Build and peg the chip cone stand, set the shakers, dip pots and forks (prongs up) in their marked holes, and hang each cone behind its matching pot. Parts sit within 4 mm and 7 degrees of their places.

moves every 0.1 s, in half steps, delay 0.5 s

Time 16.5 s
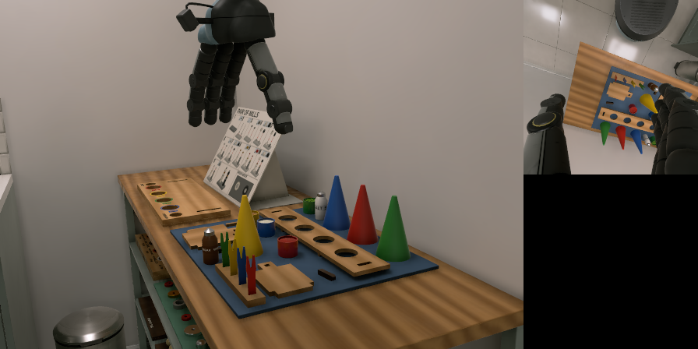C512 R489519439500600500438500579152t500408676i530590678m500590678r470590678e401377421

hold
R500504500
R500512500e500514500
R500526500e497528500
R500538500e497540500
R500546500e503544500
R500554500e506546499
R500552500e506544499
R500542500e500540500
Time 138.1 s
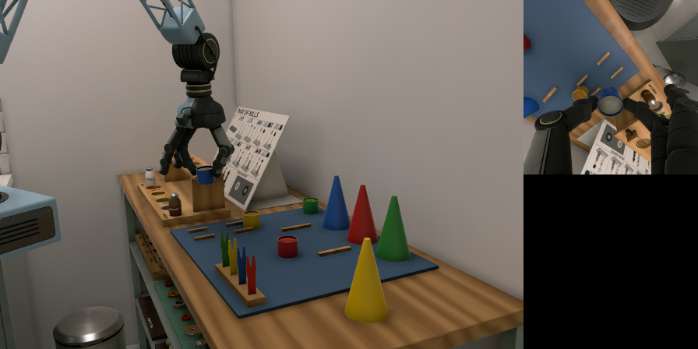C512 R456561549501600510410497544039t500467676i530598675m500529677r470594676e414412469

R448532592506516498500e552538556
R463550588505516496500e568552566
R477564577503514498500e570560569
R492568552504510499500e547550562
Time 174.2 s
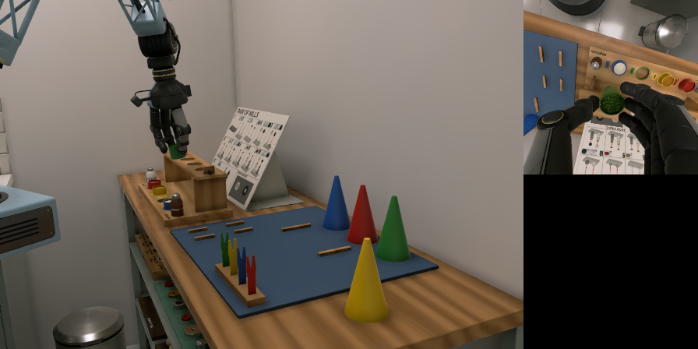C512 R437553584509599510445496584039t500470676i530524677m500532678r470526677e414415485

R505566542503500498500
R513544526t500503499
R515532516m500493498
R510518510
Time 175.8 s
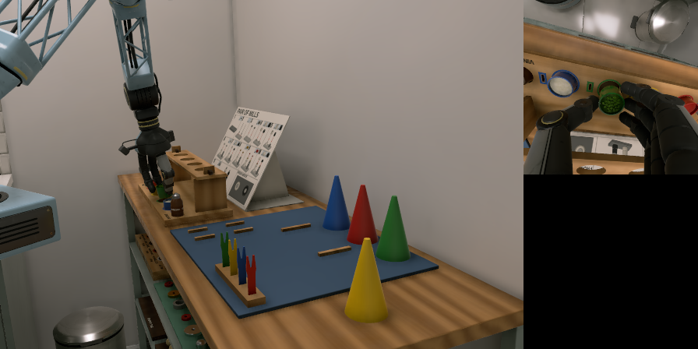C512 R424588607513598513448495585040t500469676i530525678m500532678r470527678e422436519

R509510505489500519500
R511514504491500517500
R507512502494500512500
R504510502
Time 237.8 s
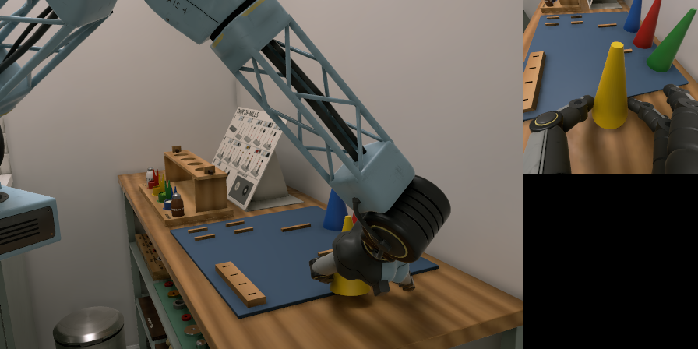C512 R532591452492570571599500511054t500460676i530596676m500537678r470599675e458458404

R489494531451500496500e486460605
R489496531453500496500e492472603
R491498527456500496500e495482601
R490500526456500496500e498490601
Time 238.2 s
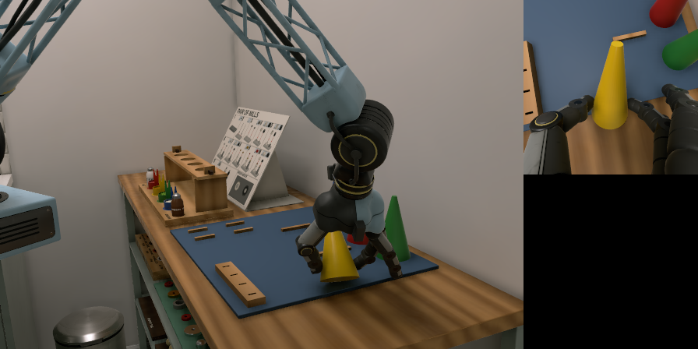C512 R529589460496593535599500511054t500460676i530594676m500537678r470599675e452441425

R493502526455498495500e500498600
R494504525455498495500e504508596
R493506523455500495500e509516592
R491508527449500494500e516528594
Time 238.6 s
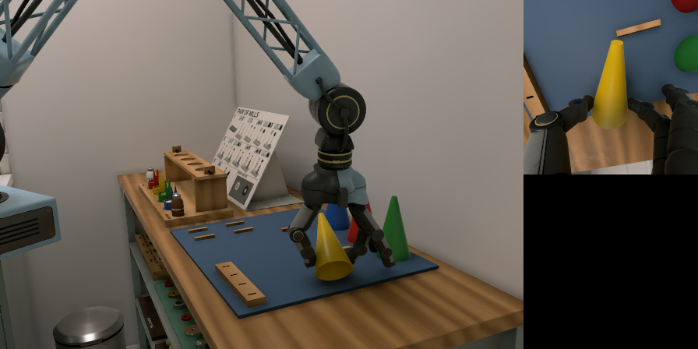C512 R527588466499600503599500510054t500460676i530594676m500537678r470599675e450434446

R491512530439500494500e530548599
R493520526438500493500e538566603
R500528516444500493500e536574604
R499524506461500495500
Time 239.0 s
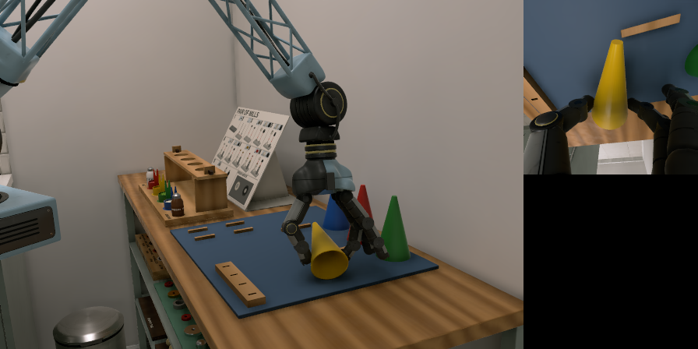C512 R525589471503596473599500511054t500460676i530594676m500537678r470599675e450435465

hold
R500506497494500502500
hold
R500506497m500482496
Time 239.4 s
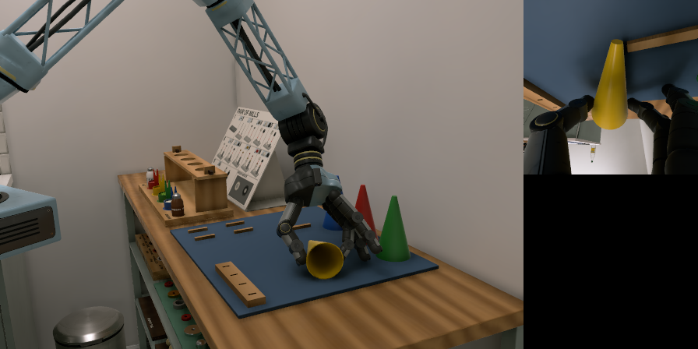C512 R524592475507577437599500511054t500460676i530594676m500537678r470599675e457447486

R499506496507500505500t500506499i500499500m500491498
R501508494523500507500t500499500i500499500m500499500
R500506490543500509500i500500501m500501500e489460425
R499504486560500511500t500499500i500499501e478448408
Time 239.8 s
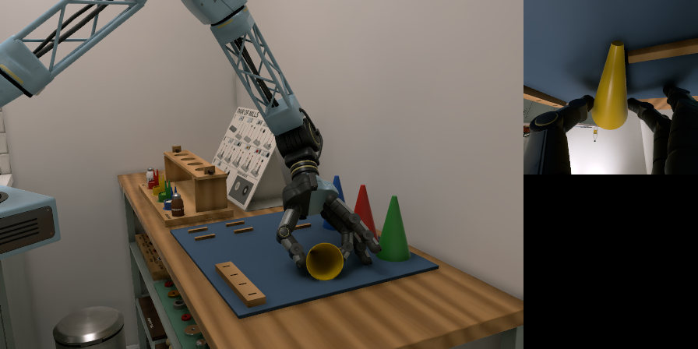C512 R524593475509572432599498511054t500460676i530596675m500537678r470599675e457449490

R500498487563500512500t500499500m500501500e479452402
R503496488556500509500t500498500i500499500m500502500e486466404
R504498489551500506500t500495500i500503498m500506500r500503498e492480407
R503500490548500506500t500493500i500516491m500508500r500514492e499488402
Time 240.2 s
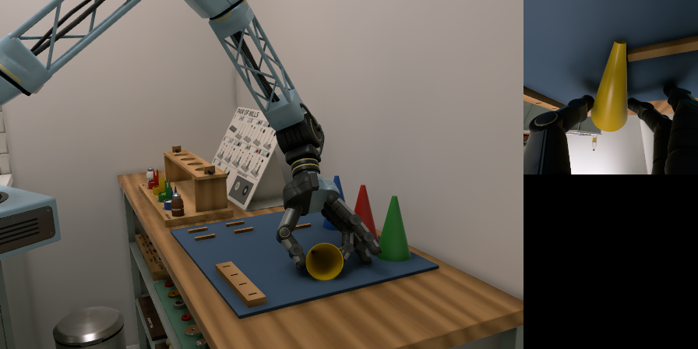C512 R523594475507583445599499511056t500459676i530597675m500538678r470599675e456444482

R501498492548500506500i500520488m500506500r500519487e502498396
R503500490546500507500i500519488r500517488e504506395
R503502490546500507500i500514490r500510492e507516393
R503502490548502506500i500509493e509522391
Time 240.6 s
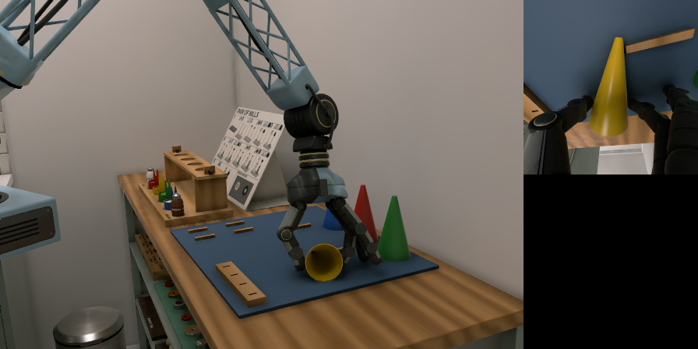C512 R524594474502598482599500511060t500457676i530596675m500540678r470600675e452436464

R501502489548502506500i500506495r500505496e509532389
R501502489551500506500r500504496e510542387
R503502490551500506500e511550392
R504502492545502505500
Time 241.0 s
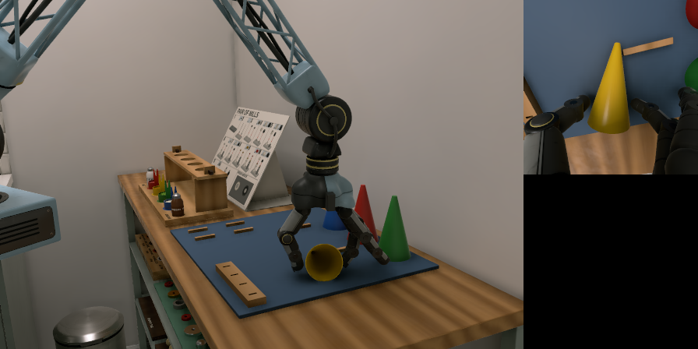C512 R524593473499600510599500512071t500452676i530616663m500546678r470616665e452436449

R502502493532502502500
R501500494518500501500
hold
hold
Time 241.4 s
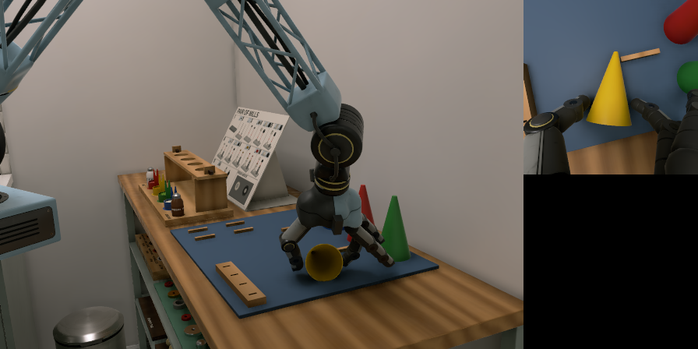C512 R524594472495591542599500511071t500451676i530624658m500546678r470622659e454442427

hold
R500500500t500503500m500497500
Rt500507500m500493500
Rt500510500m500490500
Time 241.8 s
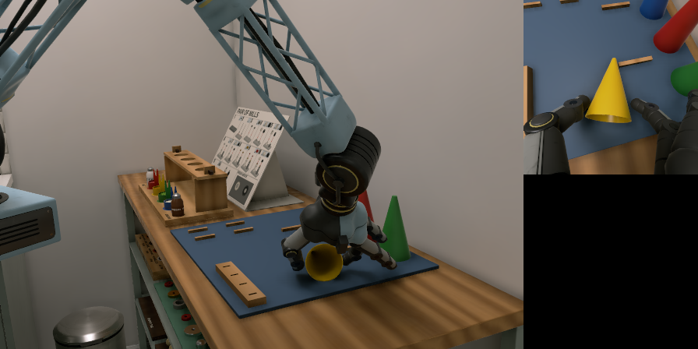C512 R524594472494581558599500511071t500451676i530624657m500546678r470624657e455450411

Rt500512500m500489500
Rt500512500m500489500
Rt500501500m500498500
Rt500504499i500497503m500490498r500497503
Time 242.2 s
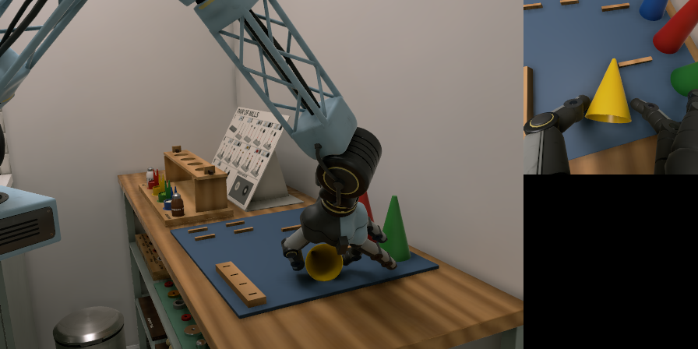C512 R524594472494581558599500511067t500453676i530624657m500544678r470624657e455450411

Rt500508497i500493506m500483495r500493506
R500488500t500511497m500481495r500493506
R500462500t500513497i500492506m500480495r500492506
R495430509i500492506r500492506
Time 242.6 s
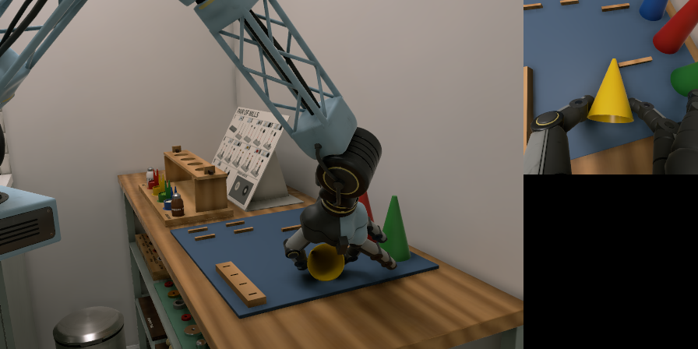C512 R524594472494581558599500511054t500461677i530624657m500538679r470624657e455450411

R486402524i500492506r500492506
R473394547i500492505r500492505
R460402575i500492505r500492505
R452416597i500492505r500492505
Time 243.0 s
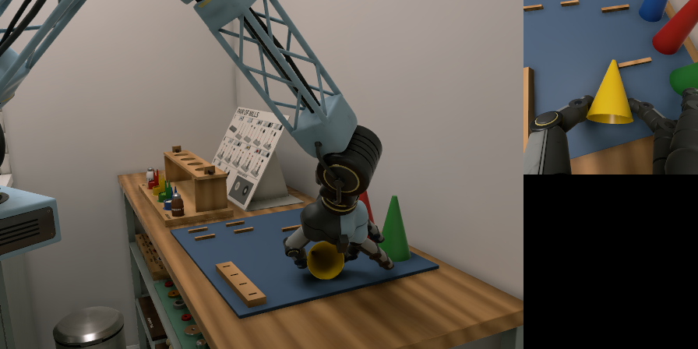C512 R524590472494581558599500511052t500461676i530617663m500536678r470617663e453448412

R445432607i500492505r500492505
R441442613498498501500
R441452615493496501500
R442460614487494500500e462462565
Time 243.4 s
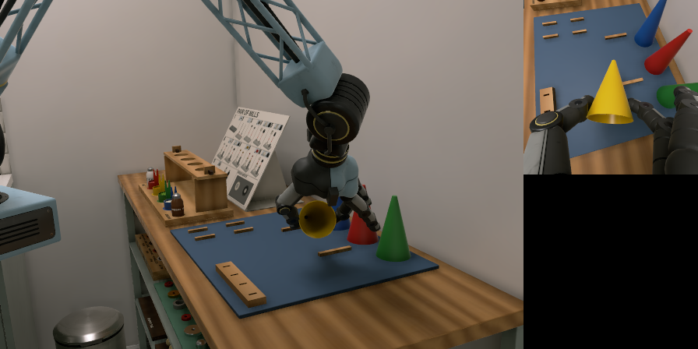C512 R519569481494581558599499511052t500461676i530607670m500536678r470607670e442433420

R445468605483492498500e467470564
R453472593480492498500
R457476587480490498500
R459480581479490496500
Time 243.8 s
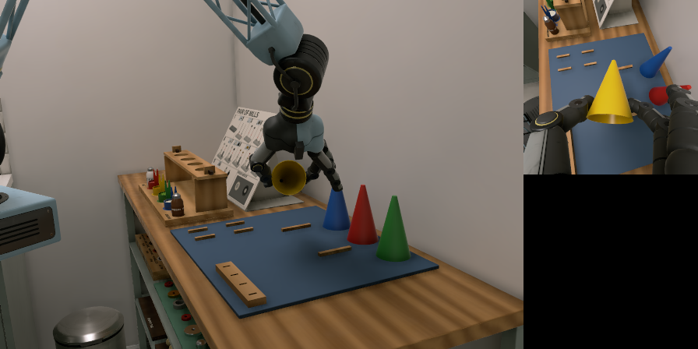C512 R507556505494583556599500512052t500461676i530600675m500536678r470600675e431422434

R463482573479490496500
R463482573479490496500
R463486573476492496500
R465486571476492496500
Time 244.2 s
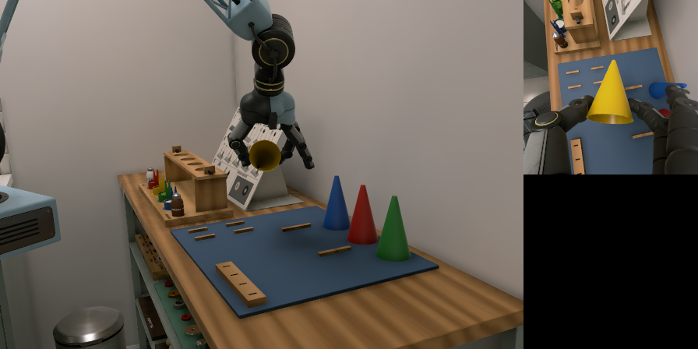C512 R496550526492590543598500518052t500461676i530599675m500536678r470599675e424416450

R463486573477490493500
R464488574477490493500
R463488575475490494500
R464490574474490493500
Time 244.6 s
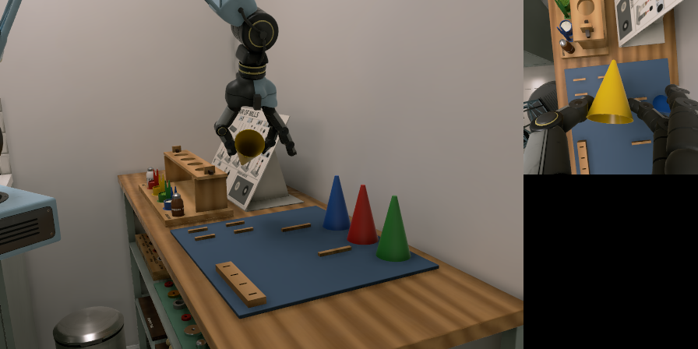C512 R488547542492596528597501524052t500461676i530599675m500536678r470599675e420414463

R463490575475488491500
R458490576475488491500
R456490580473488491500e507526576
R457492585471488490500e506534585
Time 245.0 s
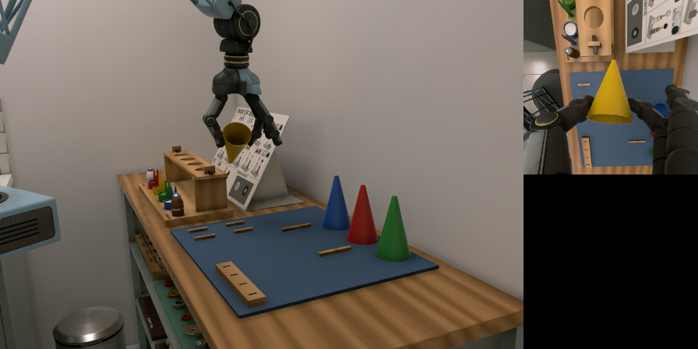C512 R480544557495599510595502531052t500461676i530599675m500536678r470599675e418415477

R457494587472488487500e500540594
R452494591472488487500
R451494592470488488500
R449496597470488488500
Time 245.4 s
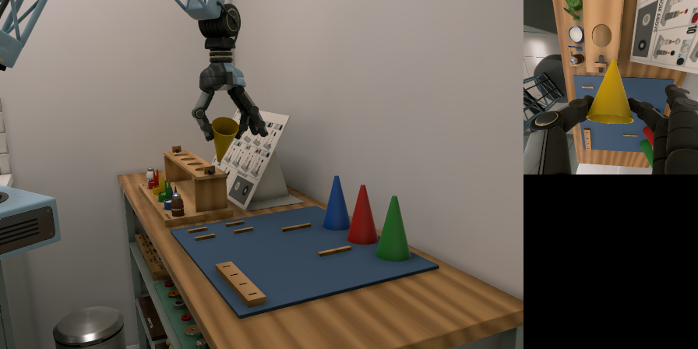C512 R473542571500600493593503538052t500461676i530599675m500536678r470599675e418418488

R447496603472486487500
R445498605473486485500
R445500602476488486500
R447502598477490487500e463598611
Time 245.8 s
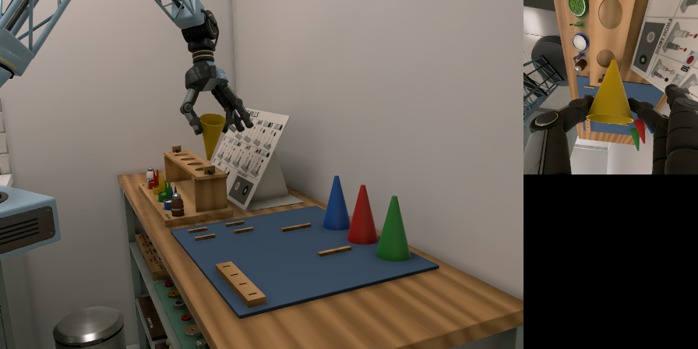C512 R463541590510595472589503545052t500461676i530599675m500536678r470599675e418426508

R451502592480492488500e461602602
R457506585483492491500
R465508566488494494500
R476510544493496495500
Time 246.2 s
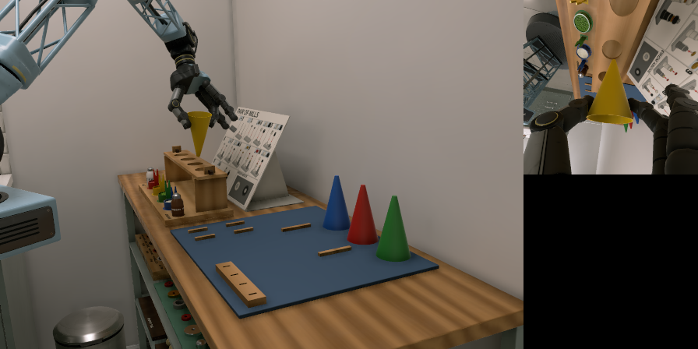C512 R451539615524585453585505553052t500461676i530599675m500536678r470599675e411446539

R492506522
R498502507
hold
hold
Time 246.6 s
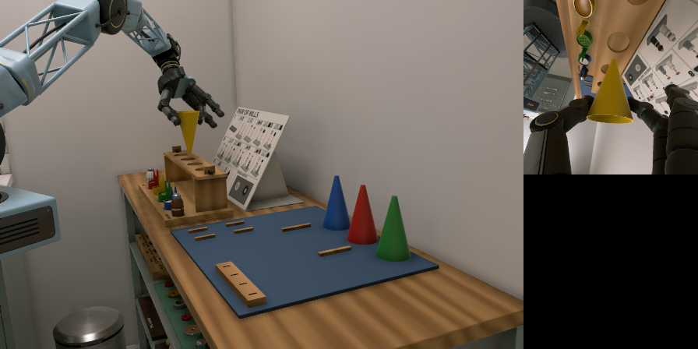C512 R441540633533576444582506557052t500461676i530599675m500536678r470599675e402467558

R500510503500498497500
R499526506
R498554504500498497500
R501578502
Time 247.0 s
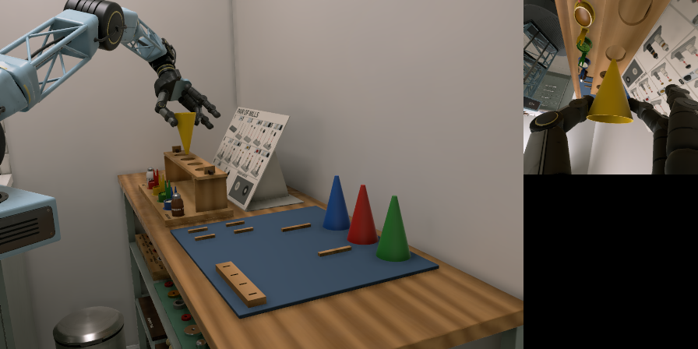C512 R439541636534575444582505557052t500461676i530599675m500536678r470599675e400471561

R502590499
R500586500
R500558500e512522506
R500530500e511512501
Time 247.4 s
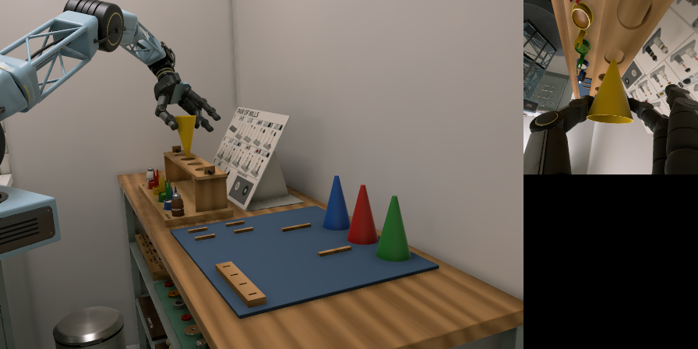C512 R439545637536575444581504558052t500461676i530599675m500536678r470599675e399472562

R502508499e504502499
hold
R500502500501500502500
hold
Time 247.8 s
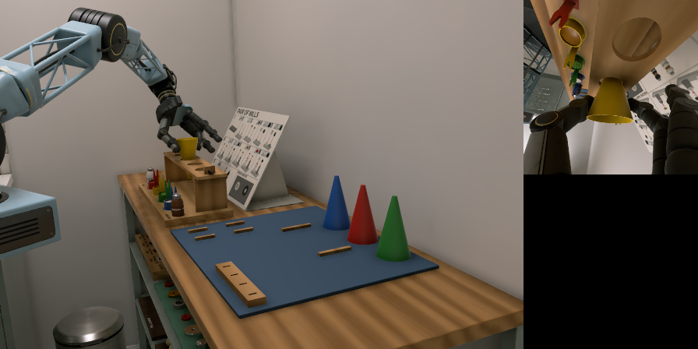C512 R439564637537574444581504558052t500461676i530599675m500536678r470599675e401480565

Rt500512498m500482496
Rt500506499m500491498
R503504500t500499500m500500501
Rm500501500
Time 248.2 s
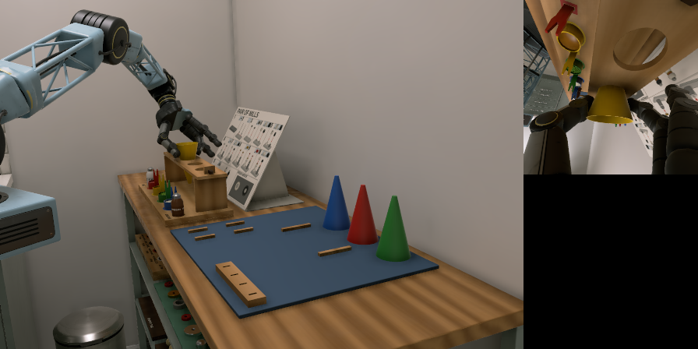C512 R439565637536575445581504558052t500461676i530599675m500536678r470599675e401480565

hold
R500500500t500499500m500501500
Rt500499500m500502500
Rt500495500i500503498m500506500r500503498
Rt500490500i500514492m500509500r500514491
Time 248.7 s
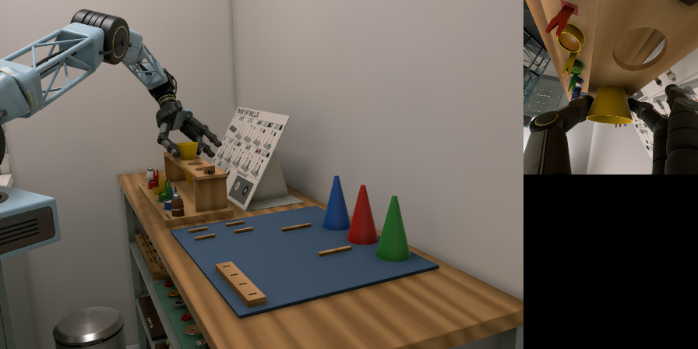C512 R439565637536575445581504558053t500460676i530599675m500536678r470599675e401480565

Rt500490500i500519487m500510500r500515490
Rt500494500i500517488r500516489
Rt500501500i500510492m500501500r500513490
R502482499t500499500m500502500r500510492
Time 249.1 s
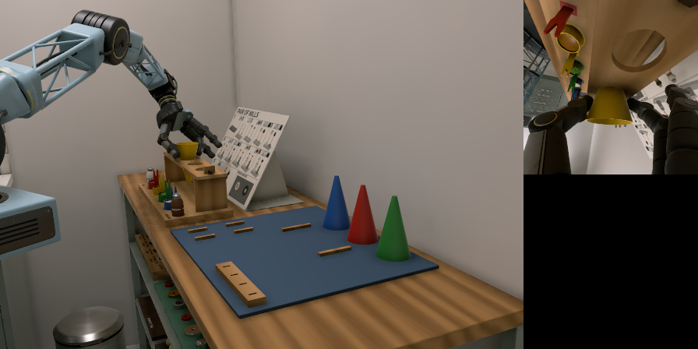C512 R439566637536575445581504558056t500458676i530599675m500537678r470599675e401480565

R502456499i500508493m500502500
R510434490504494502500r500504497e510450474
R523426477507482505500e525414447
R537432463509472508500
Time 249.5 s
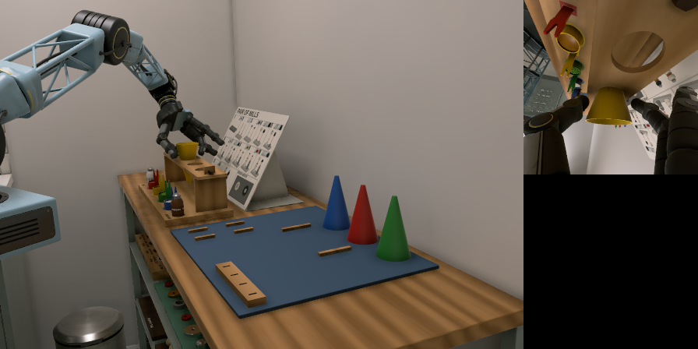C512 R439566637536575445581504558075t500449676i530615665m500548678r470616664e401480565

R547454456511466511500
R550474450514460514500
R556482445515456516500
R558482444515450522500
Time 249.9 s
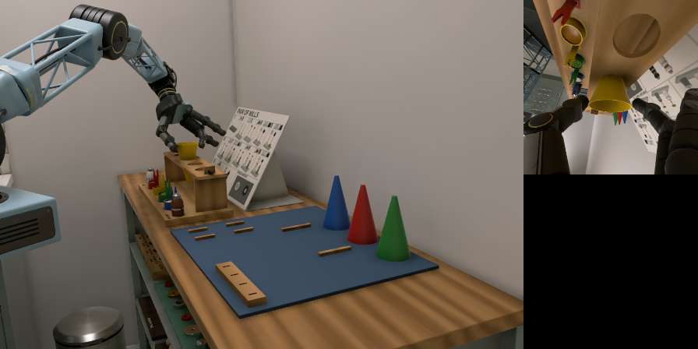C512 R441556636537576447579504561077t500449676i530622659m500549678r470625657e404469559

R558484444513448523500e521414394
R557488447511448524500e502426406
R553490451508448527500e501442420
R551494455505450526500e512460432
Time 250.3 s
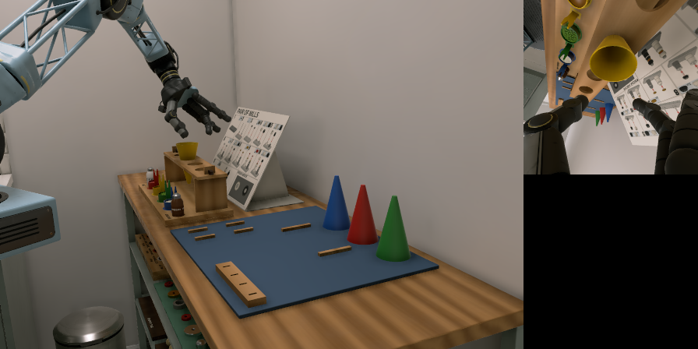C512 R451548626542584465558504581077t500449676i530623659m500549678r470625657e411446539

R551494458504452525500
R549494459501454524500
R549496459499452524500
R549498459494450525500
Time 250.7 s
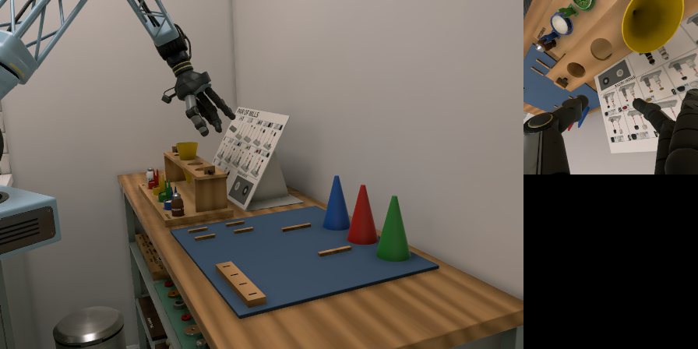C512 R463545615536592489522503597077t500449676i530623659m500549678r470625657e413431519

R549498459493446526500
R552498459491444527500
R555500457485442527500
R557500455481438525500
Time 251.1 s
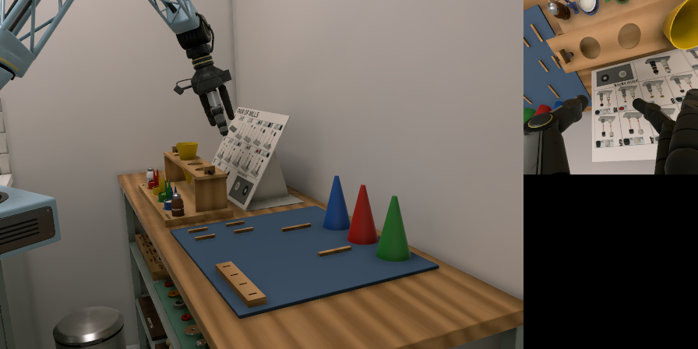C512 R473544606521598501485502599077t500449676i530623659m500549678r470625657e423428506

R557502455479436525500
R557502455476436521500
R555506457472436517500
R552506456470436514500
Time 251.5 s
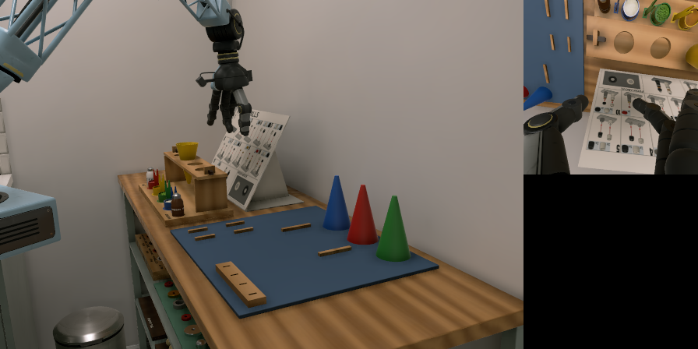C512 R484543597502600500446502584077t500449676i530623659m500549678r470625657e438435499

R551506458467436510500e525554539
R552506456467438506500e514542534
R551508455466438499500e504524528
R551506455466436496500
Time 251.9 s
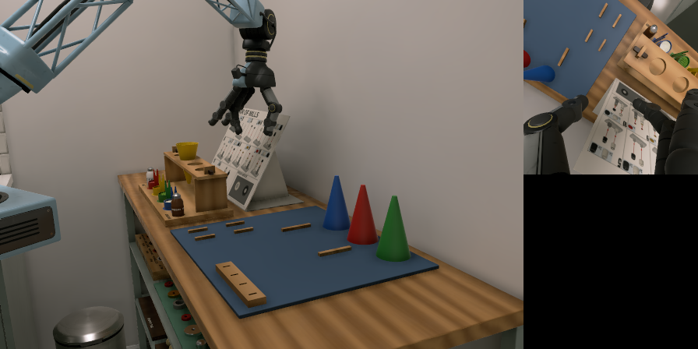C512 R496543587490598482413500549077t500449676i530623659m500549678r470625657e450447502

R551508452467436493500
R553510451469436489500
R556512448470436485500
R556512445472438481500
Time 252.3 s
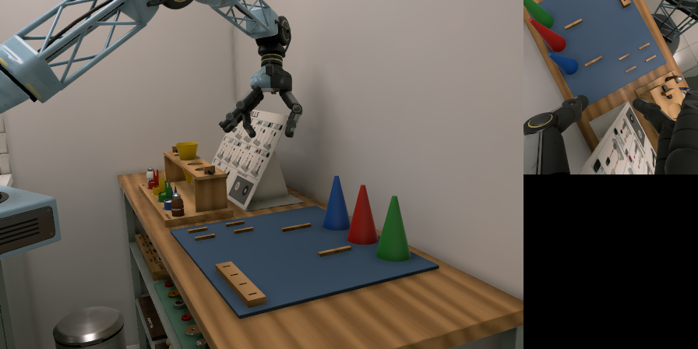C512 R506544578496592461400499509077t500449676i530623659m500549678r470625657e454454506

R560518440475438479500e483458462
R564520439479440476500e487458454
R563526440483446478500e489464457
R555532447487454480500e494474464
